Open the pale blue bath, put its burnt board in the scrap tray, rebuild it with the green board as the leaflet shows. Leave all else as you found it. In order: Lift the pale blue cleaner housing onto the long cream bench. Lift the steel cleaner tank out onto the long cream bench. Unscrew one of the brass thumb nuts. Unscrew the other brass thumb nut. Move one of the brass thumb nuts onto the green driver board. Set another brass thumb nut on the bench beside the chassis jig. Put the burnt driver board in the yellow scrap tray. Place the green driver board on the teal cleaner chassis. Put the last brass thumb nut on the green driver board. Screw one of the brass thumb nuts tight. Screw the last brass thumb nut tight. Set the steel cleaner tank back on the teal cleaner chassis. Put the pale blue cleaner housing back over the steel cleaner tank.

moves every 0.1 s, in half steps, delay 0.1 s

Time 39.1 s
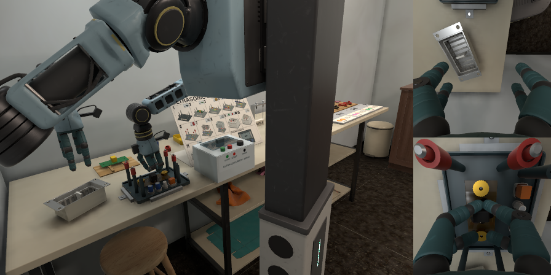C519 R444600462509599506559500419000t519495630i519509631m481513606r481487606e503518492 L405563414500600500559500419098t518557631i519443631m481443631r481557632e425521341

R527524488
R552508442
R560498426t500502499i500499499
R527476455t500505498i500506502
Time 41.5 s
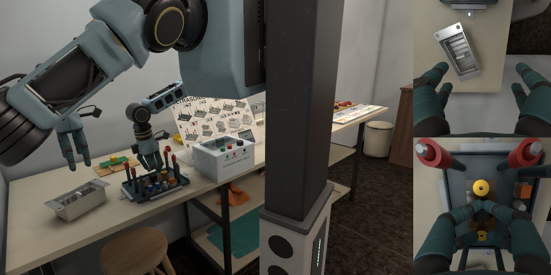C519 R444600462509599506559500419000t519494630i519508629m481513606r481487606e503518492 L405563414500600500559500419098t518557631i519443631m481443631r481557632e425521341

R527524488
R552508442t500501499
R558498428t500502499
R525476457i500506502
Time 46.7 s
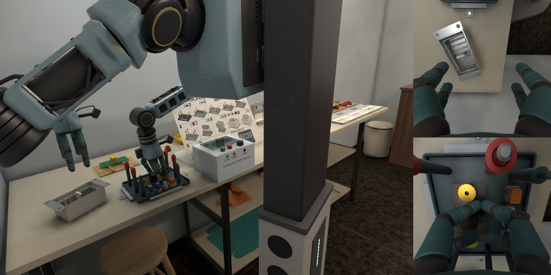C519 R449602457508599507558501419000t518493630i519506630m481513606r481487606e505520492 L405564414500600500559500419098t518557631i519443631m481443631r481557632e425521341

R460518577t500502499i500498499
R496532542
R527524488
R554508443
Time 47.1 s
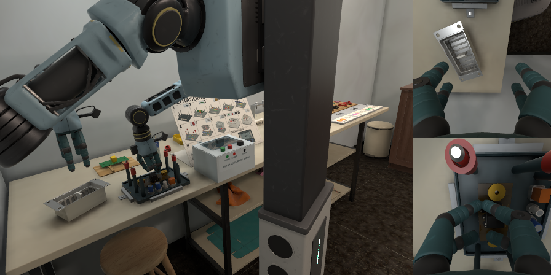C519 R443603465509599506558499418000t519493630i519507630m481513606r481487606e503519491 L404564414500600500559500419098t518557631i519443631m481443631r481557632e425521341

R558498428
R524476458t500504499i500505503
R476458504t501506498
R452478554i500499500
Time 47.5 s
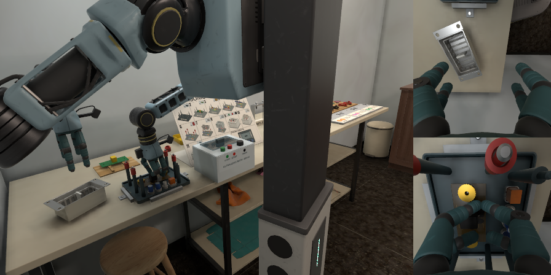C519 R449601457509599507558500419000t518492631i519506630m481513606r481487606e505520492 L405564414500600500559500419098t518557631i519443631m481443631r481557632e425521341

R463518577t500502499
R496534542e503504500
R527524488e510508504
R552508442e513508507
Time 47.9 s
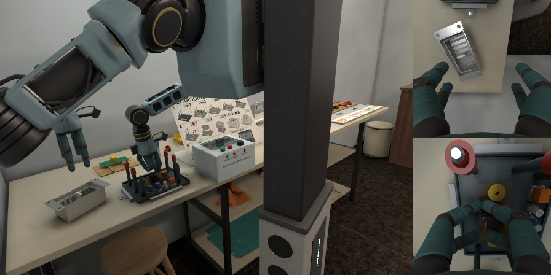C519 R443603465509599506558499418000t519493630i519506630m481513606r481487606e503519491 L404564414500600500559500419098t518557631i519443631m481443631r481557632e425521341

R557498429
R526480461i500505502
R483462502t501507498
R463462522t501504499i500499500
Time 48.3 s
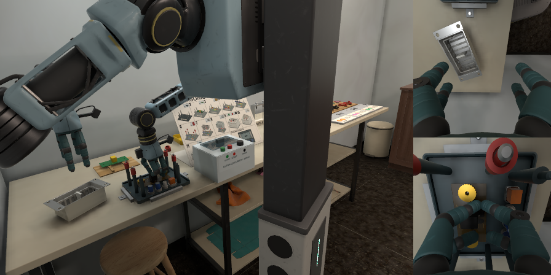C519 R449602457509599507558501419000t518492630i519506630m481513606r481487606e505520492 L405564414500600500559500419098t518557631i519443631m481443631r481557632e425521341

R470476518t500502499i500498499
hold
hold
hold
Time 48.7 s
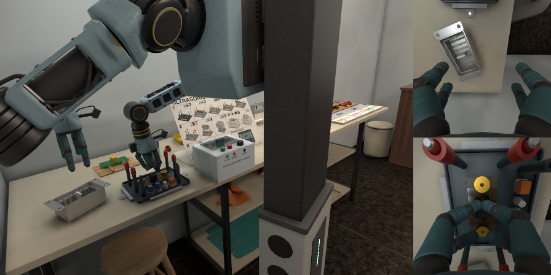C519 R444598460509599506558500418000t518493630i519507630m481513606r481487606e502518492 L404564414500600500559500419098t518557631i519443631m481443631r481557632e425521341

hold
R496520537
R493540559
R506538536
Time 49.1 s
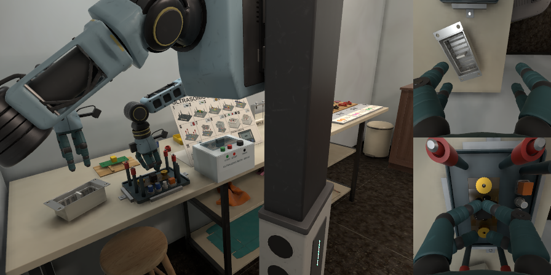C519 R443600464509599506558500418000t518493630i519506630m481513606r481487606e503518492 L404564414500600500559500419098t518557631i519443631m481443631r481557632e425521341

R529524484
R550508442
R558498428
R525474457t500505499i500506503
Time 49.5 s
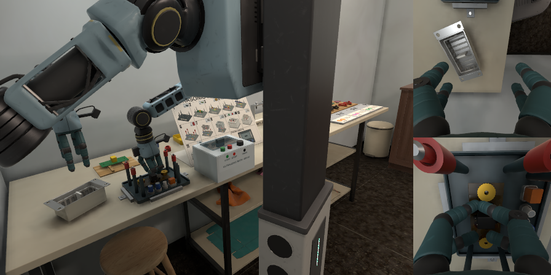C519 R446603461509599506558500419000t518490631i519502628m481513606r481487606e504520492 L404564414500600500559500419098t518557631i519443631m481443631r481557632e425521341

R477456505t501506498
R452478554i500499500
R461518578t500502499
R493534542e503502500
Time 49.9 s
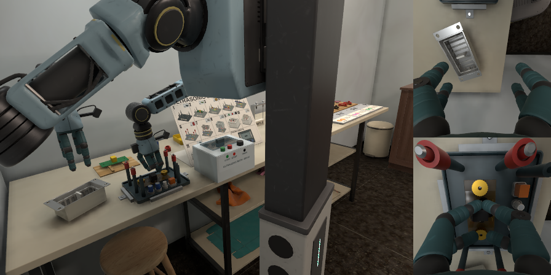C519 R444599461509599506558500418000t519494630i519507630m481513606r481487606e503519492 L405563414500600500559500419098t518557631i519443631m481443631r481557632e425521341

R527524488
R552508442
R558498428
R526476458i500506502
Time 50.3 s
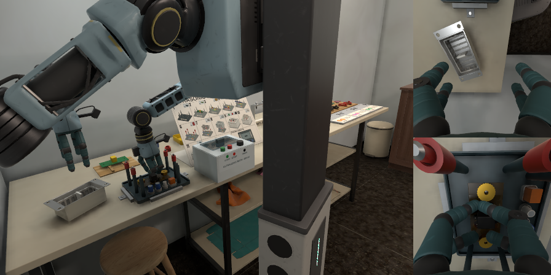C519 R447603459509599507558500419000t518490631i519504629m481513606r481487606e504520492 L404564414500600500559500419098t518557631i519443631m481443631r481557632e425521341

R477458505t501507498i500502501
R452478554t501504499i500499500
R460518577t500502499
R495532541
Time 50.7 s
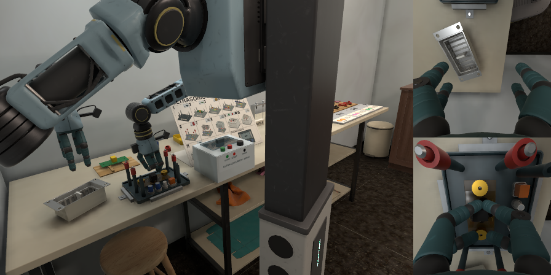C519 R443600463509599506558500418000t519494631i519507630m481513606r481487606e503518492 L404564414500600500559500419098t518557631i519443631m481443631r481557632e425521341

R527524488
R554510443i500498499
R558498431t500502499e511506506
R526476458i500506502
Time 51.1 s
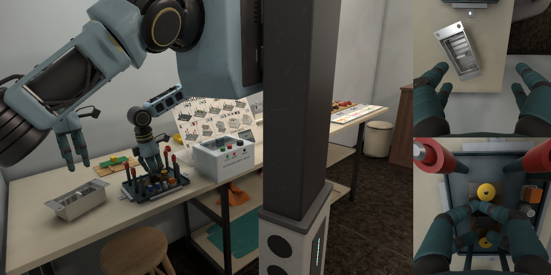C519 R446603460509599506558500419000t518490631i519503628m481513606r481487606e504520492 L404564414500600500559500419098t518557631i519443631m481443631r481557632e425521341

R476458504t501507498i500502501
R452480554i500499500
R461518575t500502499
R496532542
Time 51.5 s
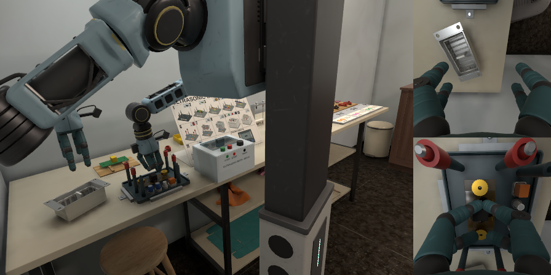C519 R444599461509599506558500418000t519494630i519507630m481513606r481487606e503518492 L405564414500600500559500419098t518557631i519443631m481443631r481557632e425521341

R527524488
R554508443
R557498429
R525476457i500506502
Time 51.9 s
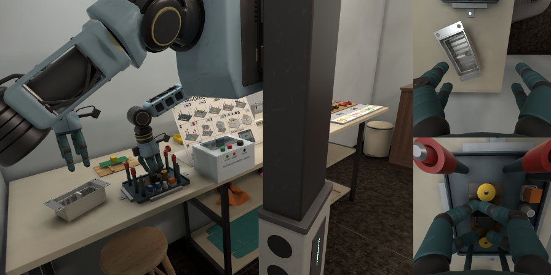C519 R446603460509599506558500419000t518490631i519502628m481513606r481487606e504519492 L404564414500600500559500419098t518557631i519443631m481443631r481557632e425521341

R476458504t501507498
R452480554t501504499i500500499
R461520578t500502499i500498499
R496534542e503504503
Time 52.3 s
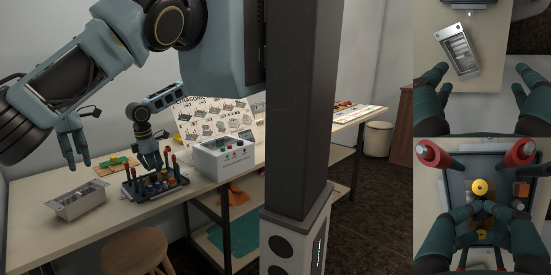C519 R444599461509599506558500418000t519494630i519507630m481513606r481487606e503519492 L405564414500600500559500419098t518557631i519443631m481443631r481557632e425521341

R529524489e510508507
R552508442t500501500e513510507
R558498431i500499501e511510506
R522476460i500501502e499496501
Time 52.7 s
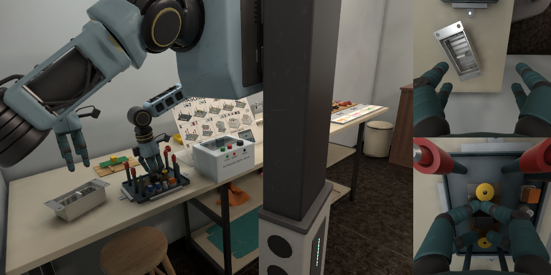C519 R447603460509599506558500419000t518492631i519505629m481513606r481487606e504519492 L404564414500600500559500419098t518557631i519443631m481443631r481557632e425521341

R474458505t501504498e483480494
R452480554t500503499i500499499
R460518577t500502499
R496534542
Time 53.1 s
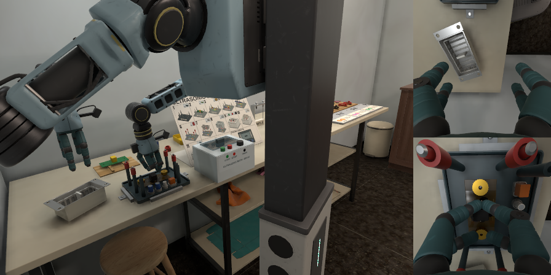C519 R444599462509599506558500418000t519493631i519506630m481513606r481487606e503518492 L404564414500600500559500419098t518557631i519443631m481443631r481557632e425521341

R527524488i500498499
R554508443
R560498429
R524482464i500501501
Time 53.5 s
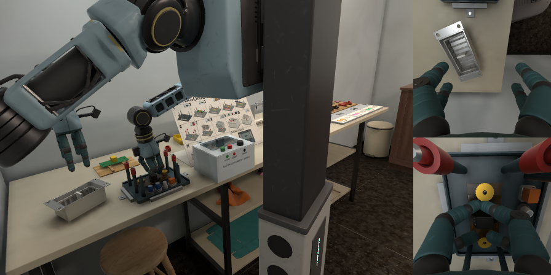C519 R448603459509599506558500419000t518492631i519505629m481513606r481487606e505520492 L404564414500600500559500419098t518557631i519443631m481443631r481557632e425521341

R479464504t501505498
R460464522t500503499
R471476516
Rt500502499
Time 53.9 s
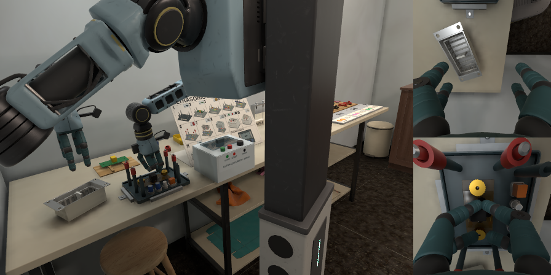C519 R445599459509599506558500418000t519493630i519506630m481513606r481487606e503519492 L404564414500600500559500419098t518557631i519443631m481443631r481557632e425521341

hold
hold
hold
R495522535
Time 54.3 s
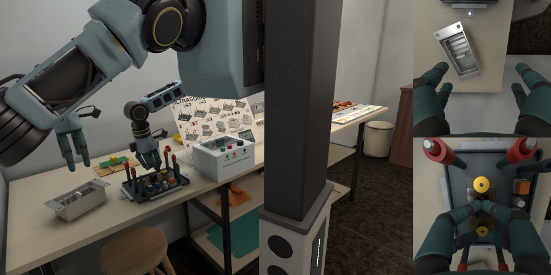C519 R444598460509599506558500418000t519493630i519506630m481513606r481487606e503518492 L404564414500600500559500419098t518557631i519443631m481443631r481557632e425521341

R490540559
R505538537
R529522487
R552508442e511508509
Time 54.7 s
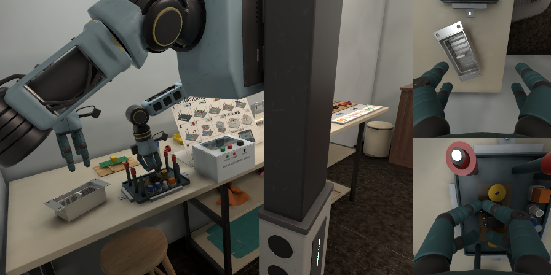C519 R444603465509599506558500418000t519493631i519505629m481513606r481487606e504520492 L404564414500600500559500419098t518557631i519443631m481443631r481557632e425521341

R557498429t500502499i500499500
R522474460t500503499i500502501
R476456506t501505498
R452478554t500503499i500499499
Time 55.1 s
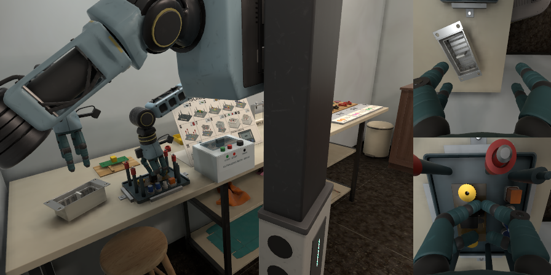C519 R448600457508599507558500418000t519493630i519506630m481513606r481487606e504519493 L405563414500600500559500419098t518557631i519443631m481443631r481557632e425521341

R460518577
R495534541i500498499
R527524488t500501500
R554508443
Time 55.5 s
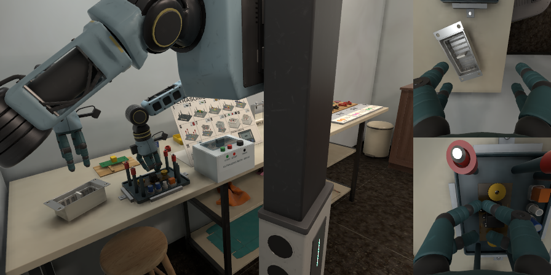C519 R443603465509599506558499418000t518493630i519507629m481513606r481487606e503519492 L404564414500600500559500419098t518557631i519443631m481443631r481557632e425521341

R558498431t500502499i500499500
R524482464i500501501
R480464505t501505498
R463464522t501503499
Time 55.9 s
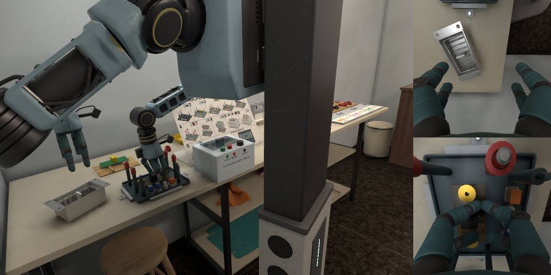C519 R449601457509599507558500419000t518493631i519506630m481513606r481487606e505521493 L405564414500600500559500419098t518557631i519443631m481443631r481557632e425521341

R471476516t500502499
Ri500498499
hold
hold
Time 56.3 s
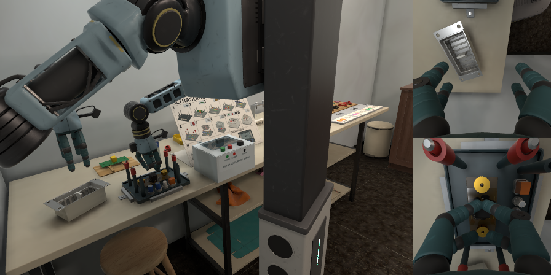C519 R444598460509599506558500418000t518493630i519506630m481513606r481487606e503518492 L404564414500600500559500419098t518557631i519443631m481443631r481557632e425521341

hold
R504466502e498480513
R503432500
R503398500500502500500
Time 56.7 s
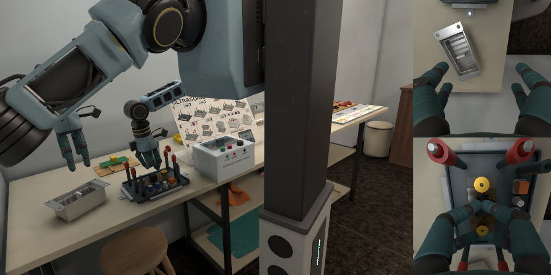C519 R444595460509599506558500418000t518493630i519506630m481513606r481487606e503518492 L404564414500600500559500419098t518557631i519443631m481443631r481557632e425521341

R501388499500510500500
R501414501500540500500
R501448501500572500500
R501480501499598499500
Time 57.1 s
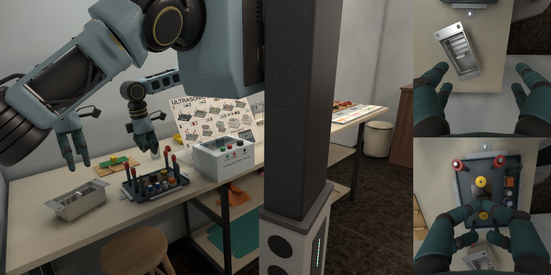C519 R444579460509599505543501410000t518493630i519506630m481513606r481487606e503511497 L404564414500600500559500419098t518557631i519443631m481443631r481557632e425521341

R503492500499608499500
R503496500500612500500e510514502
R503498500500614500500
R503498500500614500500
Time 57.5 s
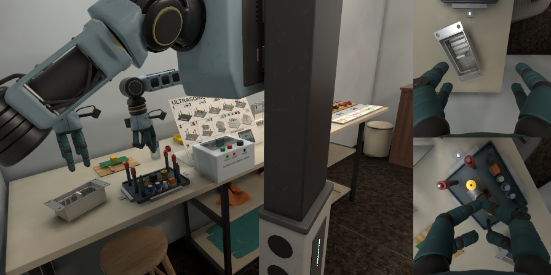C519 R444578460510599498483500401000t518493630i519506630m481513606r481487606e505514498 L404564414500600500559500419098t518557631i519443631m481443631r481557632e425521341

R503498500500614500500
R504498502500614500500
R503498500500614500500
R503498500500614500500e521518508
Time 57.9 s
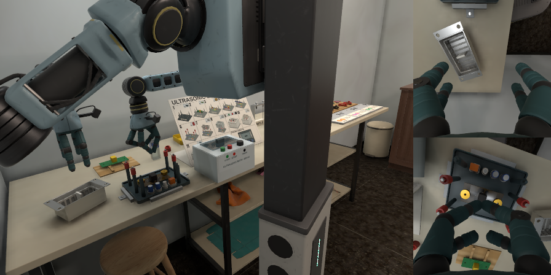C519 R444578459508599493433500425000t518493630i519506630m481513606r481487606e507516498 L404564414500600500559500419098t518557631i519443631m481443631r481557632e425521341

R503498500500614500500
R503498500501614501500
R503498500500614500500
R503498500500614500500
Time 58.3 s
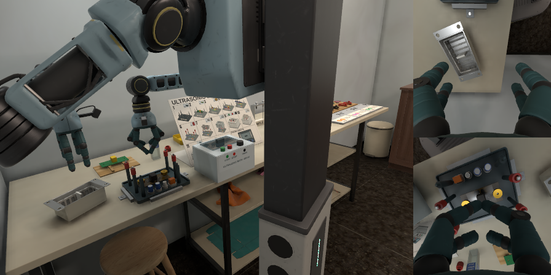C519 R444578459502599490402500480000t518493630i519506630m481513606r481487606e510520499 L404564414500600500559500419098t518557631i519443631m481443631r481557632e425521341

R503498500500614500500
R503498500501614501500e520522498
R504502499501614501500
R504508499501608501500
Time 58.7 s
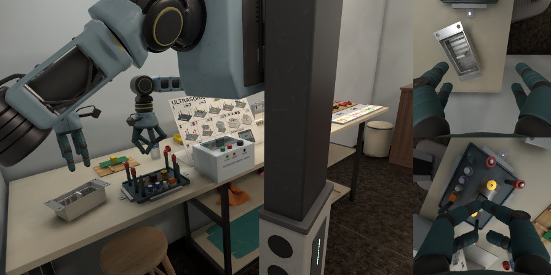C519 R443578459496599491409500542000t518493630i519506630m481513606r481487606e514524499 L404564414500600500559500419098t518557631i519443631m481443631r481557632e425521341

R504524499499594501500
R503558500499566501500
R503592500
R503602500
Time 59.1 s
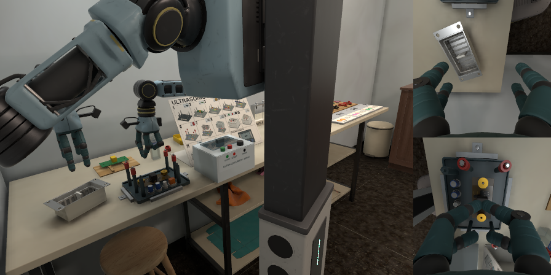C519 R443583459492599493439500580000t518493630i519506630m481513606r481487606e517528497 L404564414500600500559500419098t518557631i519443631m481443631r481557632e425521341

R504592499
R504562499
hold
hold
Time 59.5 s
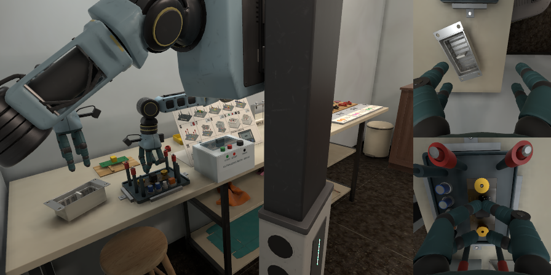C519 R444597459492599494442500582000t518493630i519506630m481513606r481487606e518533492 L404564414500600500559500419098t518557631i519443631m481443631r481557632e425521341

hold
hold
hold
R509524466e493506484
R513544444
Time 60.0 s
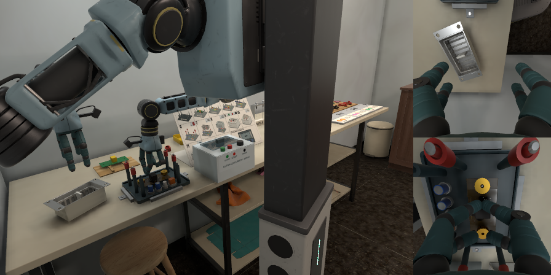C519 R444599458492599494442500582000t518493630i519506630m481513606r481487606e518533492 L404564414500600500559500419098t518557631i519443631m481443631r481557632e425521341

R499544467
R477526516
R456508558
R450498572
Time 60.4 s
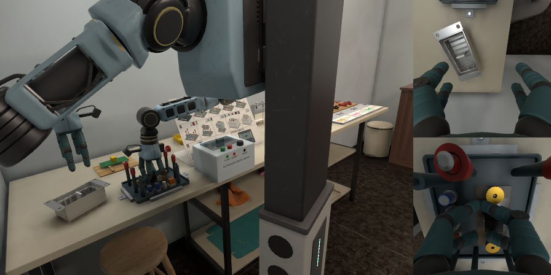C519 R443604455492599494442500581000t518490631i519501627m481513606r481487606e517534488 L405563414500600500559500419098t518557631i519443631m481443631r481557632e425521341

R482474548i500509505
R530458499t500508498i500507504
R551478449t501507498i500502501e529512516
R546514420t500503499i500498499
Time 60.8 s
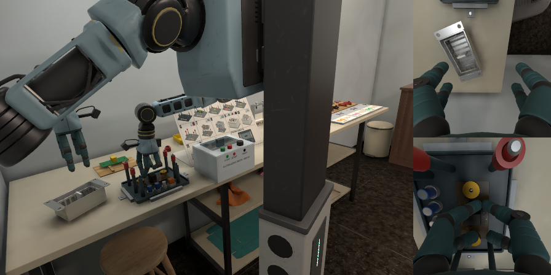C519 R441601461492599494442500581000t518494630i519508631m481513606r481487606e516532491 L404564414500600500559500419098t518557631i519443631m481443631r481557632e425521342

R512530455t500501499
R478524512
R453510558
R450498572i500499500
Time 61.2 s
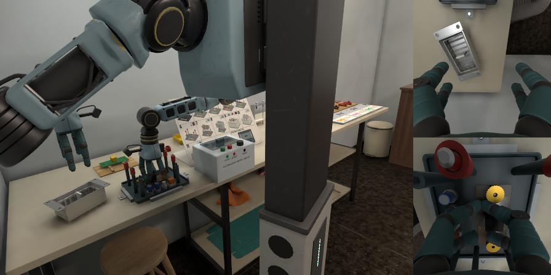C519 R443604455492599494442500581000t518491631i519502628m481513606r481487606e517534489 L405563413500600500559500419098t518557631i519443631m481443631r481557632e425521341

R482474545t500505499i500506503
R531456498t501506498i500505502
R552478447i500502501
R544514422t500502499i500499500e512518483
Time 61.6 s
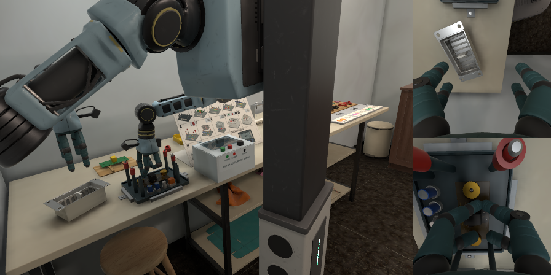C519 R441600461492599494442500581000t519494630i519506630m481513606r481487606e516532491 L404564414500600500559500419098t518557631i519443631m481443631r481557632e425521341

R511530456i500498499
R477524511
R453510558
R450500572t500502499
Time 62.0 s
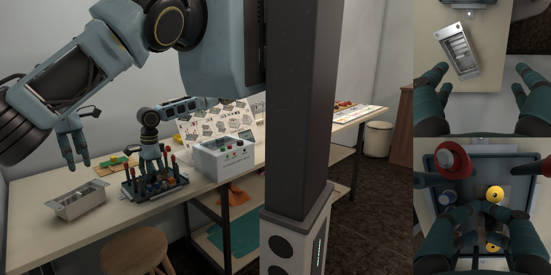C519 R443604457492600494442501581000t518489632i519499626m481513606r481487606e516534489 L405563414500600500559500419098t518557631i519443631m481443631r481557632e425521341

R483474546i500508504
R530458499t501507498i500506503
R552478447t501506498i500501501
R546514423t500503499e513520485
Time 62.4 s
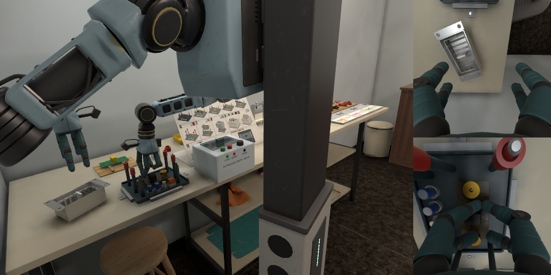C519 R441600461492599494442500581000t519493631i519507630m481513606r481487606e516532491 L404564414500600500559500419098t518557631i519443631m481443631r481557632e425521341

R514530456t500501499i500497499e489508477
R480524511
R453510558
R449498571
